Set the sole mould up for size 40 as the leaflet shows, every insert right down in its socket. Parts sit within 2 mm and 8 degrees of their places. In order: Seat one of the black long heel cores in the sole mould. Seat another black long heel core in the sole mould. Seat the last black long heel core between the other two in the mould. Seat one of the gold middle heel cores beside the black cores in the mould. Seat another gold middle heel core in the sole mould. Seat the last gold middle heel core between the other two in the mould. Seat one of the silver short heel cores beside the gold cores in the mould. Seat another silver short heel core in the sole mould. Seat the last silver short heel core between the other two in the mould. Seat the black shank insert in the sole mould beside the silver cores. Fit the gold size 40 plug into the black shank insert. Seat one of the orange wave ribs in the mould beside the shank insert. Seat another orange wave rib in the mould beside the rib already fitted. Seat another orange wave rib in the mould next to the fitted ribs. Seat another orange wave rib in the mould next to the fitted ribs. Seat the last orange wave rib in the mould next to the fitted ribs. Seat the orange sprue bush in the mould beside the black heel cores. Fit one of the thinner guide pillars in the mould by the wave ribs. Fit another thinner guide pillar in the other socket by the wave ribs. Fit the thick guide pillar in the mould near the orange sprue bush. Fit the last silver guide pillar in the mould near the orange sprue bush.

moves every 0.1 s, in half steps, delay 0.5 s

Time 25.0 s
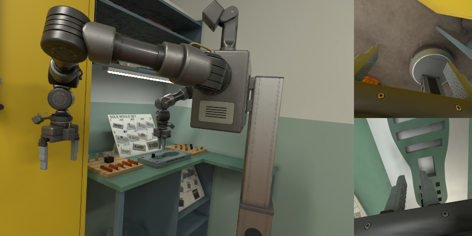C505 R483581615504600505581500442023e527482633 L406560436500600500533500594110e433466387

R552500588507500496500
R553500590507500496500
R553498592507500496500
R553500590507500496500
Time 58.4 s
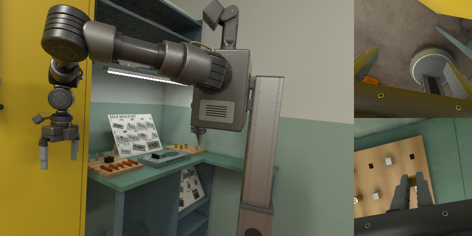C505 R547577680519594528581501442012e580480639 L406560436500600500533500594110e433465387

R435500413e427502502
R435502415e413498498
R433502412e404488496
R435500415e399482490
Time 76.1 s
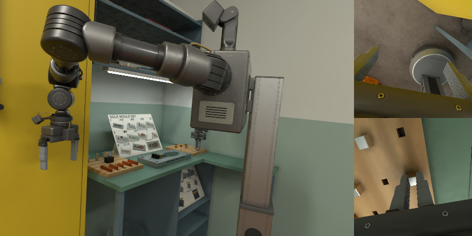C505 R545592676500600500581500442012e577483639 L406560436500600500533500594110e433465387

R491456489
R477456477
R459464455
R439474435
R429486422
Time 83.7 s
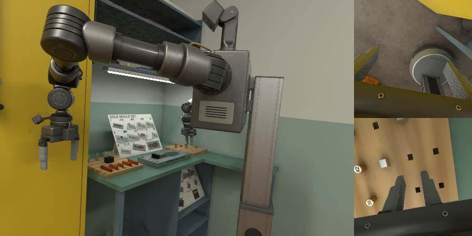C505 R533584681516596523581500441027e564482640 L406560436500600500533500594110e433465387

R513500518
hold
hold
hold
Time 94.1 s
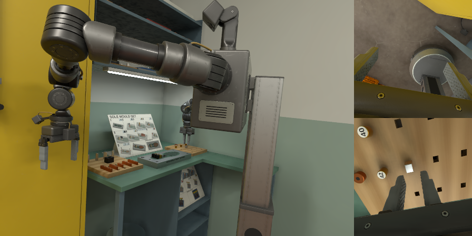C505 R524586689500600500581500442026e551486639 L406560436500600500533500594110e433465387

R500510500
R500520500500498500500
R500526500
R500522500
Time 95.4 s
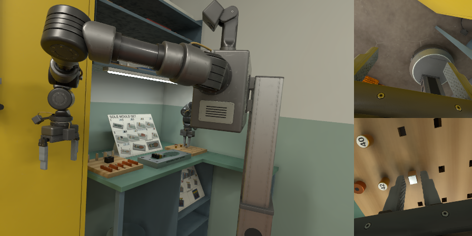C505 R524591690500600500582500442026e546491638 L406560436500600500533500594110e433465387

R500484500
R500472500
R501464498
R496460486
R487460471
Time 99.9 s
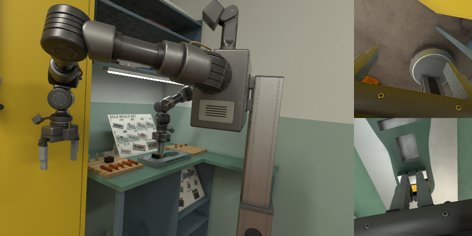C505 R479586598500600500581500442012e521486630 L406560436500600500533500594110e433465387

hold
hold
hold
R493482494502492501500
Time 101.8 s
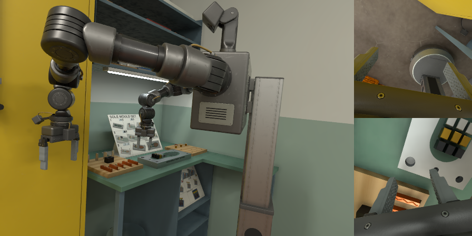C505 R453577583496600508600504498056e496479613 L406560436500600500533500594110e433466387

R438504464506460502500
R437506466506458502500
R435506465505458504500e464496436
R435504465506460502500e468498431
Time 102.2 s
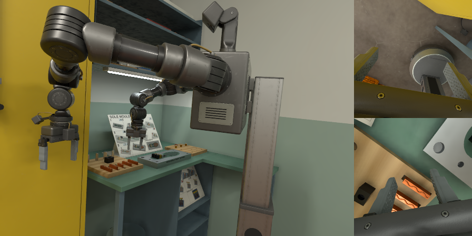C505 R440577576493599511596504527056e487479602 L406560436500600500533500594110e433466387

R436502463506460502500
R441506465506460502500
R453504474505466504500
R469502485503476503500
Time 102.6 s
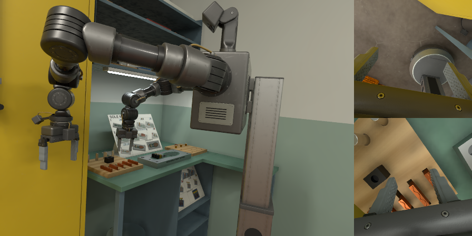C505 R428578569489599512585503553056e479479590 L406560436500600500533500594110e433466387

R485500494501488502500
hold
hold
R502500501500500500500
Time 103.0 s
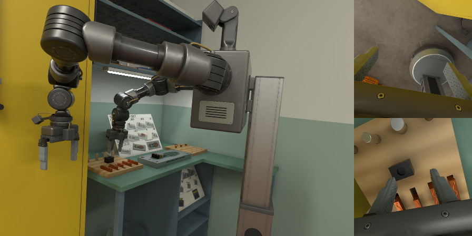C505 R415579562485598512567501574056e473480576 L406560436500600500533500594110e433465387

hold
R500502500
R499506502
R499512502
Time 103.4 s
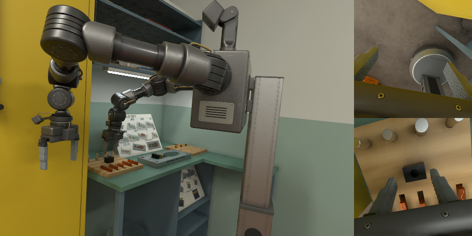C505 R411580560483598512558500581056e472481572 L406560436500600500533500594110e433465387

R499512502
R500512500
R500512500
R502512501
R501512502
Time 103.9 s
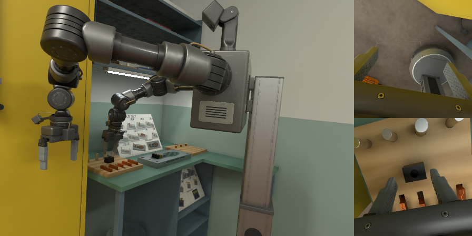C505 R411580560483598512558500581056e472481572 L406560436500600500533500594110e433465387

R501512502
R499514502
R499512502
R500512500
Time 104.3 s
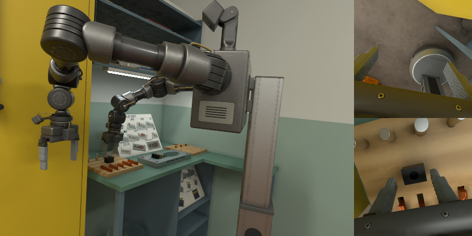C505 R411583560483598512558500581056e472483571 L406560436500600500533500594110e433465387

R500512500
R500512500
R500508500
hold
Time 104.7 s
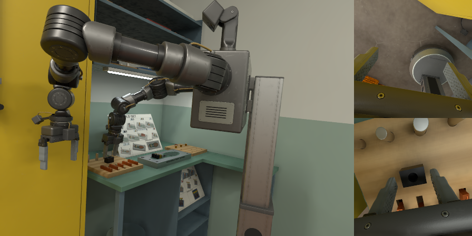C505 R411586560483598512558500581056e472486571 L406560436500600500533500594110e433465387

hold
hold
R502498501500500500460
R502500501500500500460
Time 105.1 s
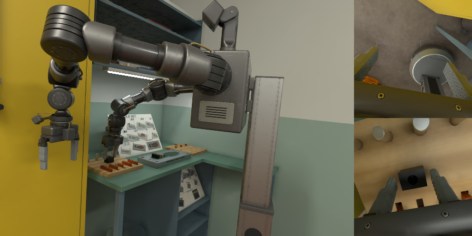C505 R411588560483598512558500581056e472488570 L406560436500600500533500594110e433465387

R500500500500500500460
R500500500500500500460
R500500500500500500490
R500500500500500500490
R505494504500500500490
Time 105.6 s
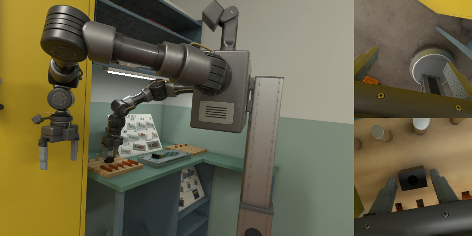C505 R411588560483598512558500581055e472488570 L406560436500600500533500594110e433465387

R514484508
R530468519
R553452534
R572444545
R581452550
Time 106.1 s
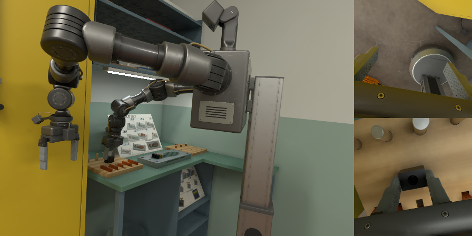C505 R411588560483598512558500581042e472488570 L406560436500600500533500594110e433465387

R580468548e542456578
R578484547
R578494547
R580500548
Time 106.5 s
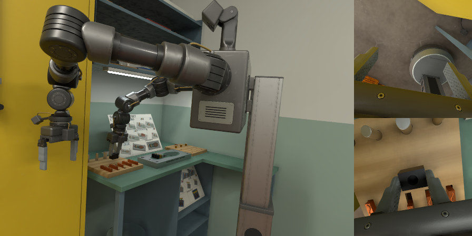C505 R418582565483598512558500581042e474482579 L405560436500600500533500594110e433465387

R578500547e555506570
R579498550e561514571
R578498549e561510565
R578498547e564496560
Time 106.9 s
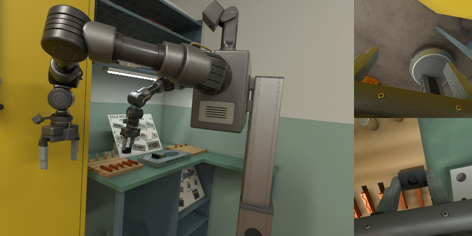C505 R434576574483598512558500581042e483473596 L406560436500600500533500594110e433465387

R578498547
R578498547
R578498547
R578500547e581518552 Le500498500
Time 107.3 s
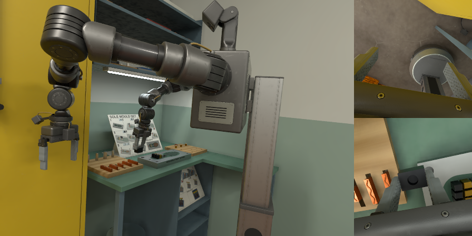C505 R451576585483598512558500581042e497473614 L406560436500600500533500594110e433465387

R578498547
R580500548
R567504542
R550518529
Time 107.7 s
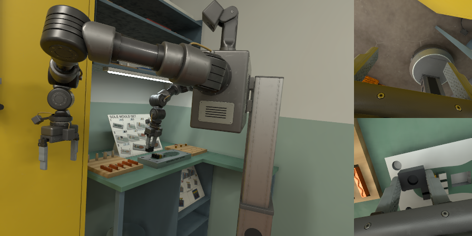C505 R465576594483598512558500581042e507473622 L406560436500600500533500594110e433465387

R529530516
R513536506
R504530501
R500516500
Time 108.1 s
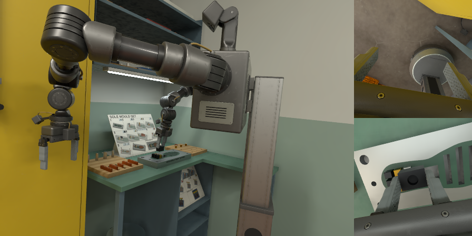C505 R480576603483598512558500581042e524475632 L406560436500600500533500594110e433465387

hold
hold
hold
hold
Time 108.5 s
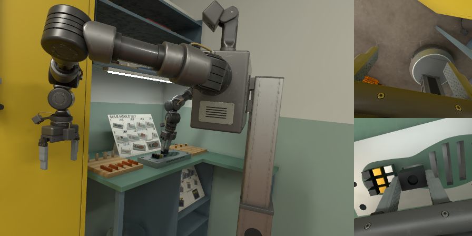C505 R485583606483598512558500581042e532479635 L406560436500600500533500594110e433465387

hold
R501500498
R501502498
R502506499
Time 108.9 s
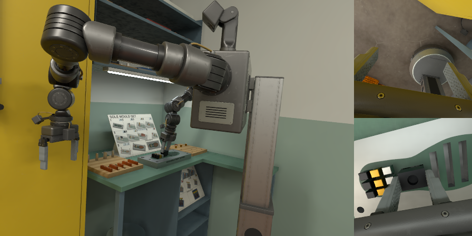C505 R485584606483598512558500581042e532480635 L406560436500600500533500594110e433465387

R502510501
R500510500
R500510500
R501510498
R501510498e502516499
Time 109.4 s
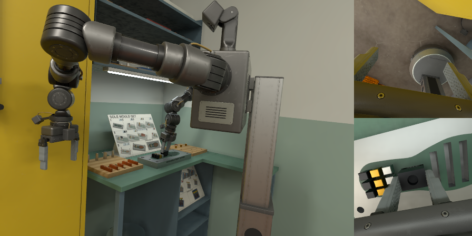C505 R485584606483598512558500581042e532480635 L406560436500600500533500594110e433465387

R501510498e504518499
R502508499500500500500e504514499
R502506499e501506498
R501504498500500500510e502506501
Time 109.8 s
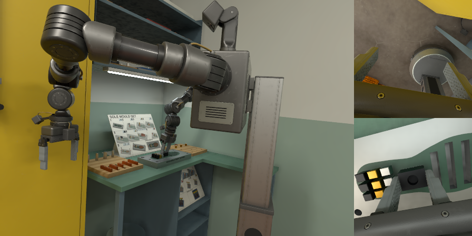C505 R485587606483598512558500581042e531482635 L406560436500600500533500594110e433465387

R501502498500500500503
hold
hold
hold
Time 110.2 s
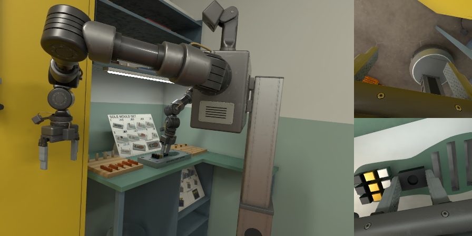C505 R485589606483598512558500581042e532485635 L406560436500600500533500594110e433465387

hold
hold
hold
hold
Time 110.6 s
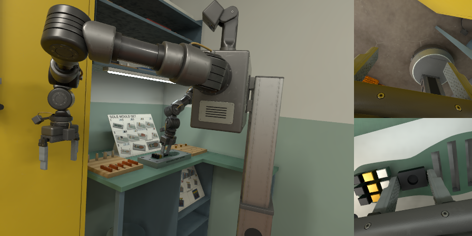C505 R486590606483598512558500581044e532486635 L406560436500600500533500594110e433465387

R500492500
R500484500
R500472500
R501468502
R505468512
R513478529502500501500
R521486558503500503500
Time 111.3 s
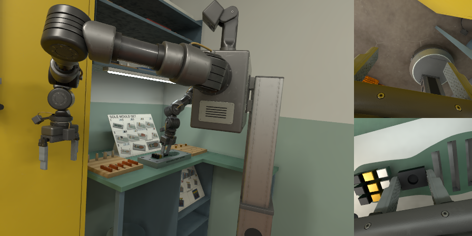C505 R485589606483598512558500581045e532486635 L406560436500600500533500594110e433465387

R530496583503500505496
R538500600503500505500e595492519
R539500603503500505492e592492514
R538498600503500505500e585494508
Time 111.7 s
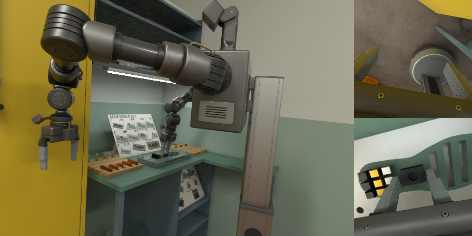C505 R486584607483598512558500581045e534482636 L406560436500600500533500594110e433465387

R536500600503500505497e580500504
R536500600505500505500e568498501
R536500600505500505497
R538498600505500505500
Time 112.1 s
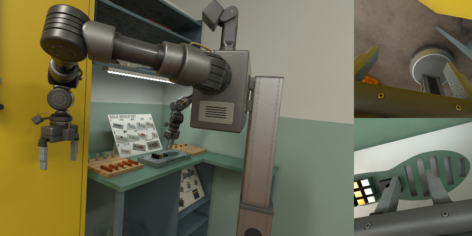C505 R491582621481597514558500581041e549481639 L406560436500600500533500594110e433465387

R540500601
R537500598503500505500
R536502600505502505500
R536502600505502505500
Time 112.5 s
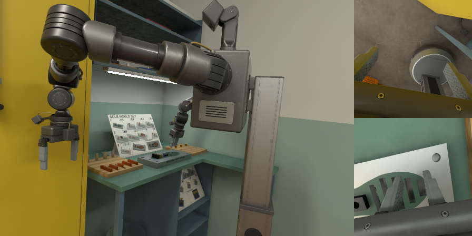C505 R499582644477596516558500581030e567480640 L406560436500600500533500594110e433465387

R538504600505500504500
R537504598505500505500
R536504600505500505500
R538504600
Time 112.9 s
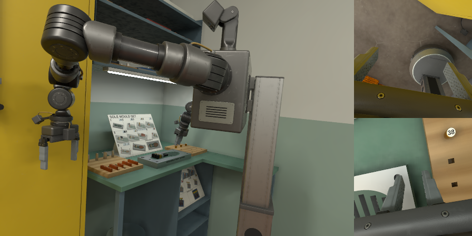C505 R506582661475595517558501581031e573480640 L406560436500600500533500594110e433465387

R536504600503500503500
R537506598505500505500
R535506595505500505500
R529504573
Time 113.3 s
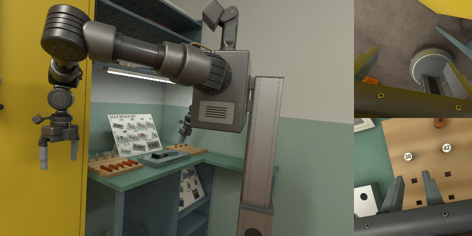C505 R513583681471594520558500581031e575481639 L406560436500600500533500594110e433465387

R518502547504502501500
R508500523
R502498509502500501500
R500498500
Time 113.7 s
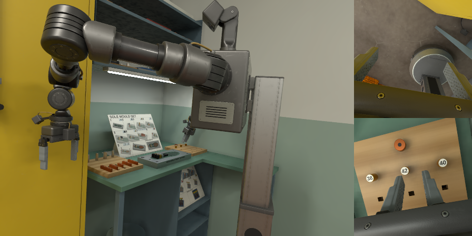C505 R520584701468592522558501581031e570485640 L406560436500600500533500594110e433465387

hold
hold
R500504500
R500508500
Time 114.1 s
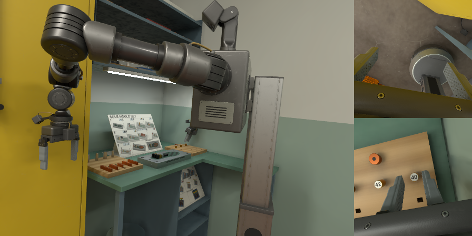C505 R524584712467591524559500581031e563491639 L406560436500600500533500594110e433465387

R498510499
R500512500
R501512498
R500512500
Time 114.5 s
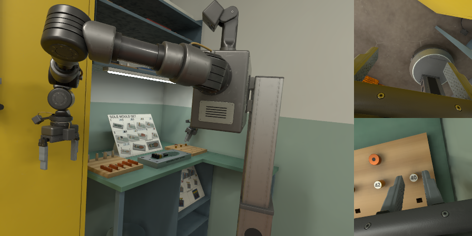C505 R524584712467591524558500581031e563491639 L406560436500600500533500594110e433465387

R498512499
R498512499
R501512498
R502508501
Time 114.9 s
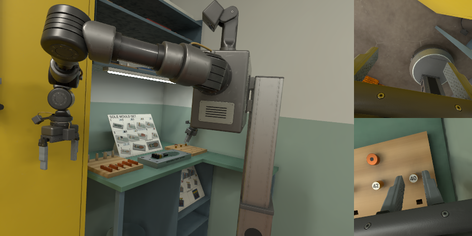C505 R524587712467591524558500581031e562492639 L406560436500600500533500594110e433465387

hold
R500500500
hold
hold
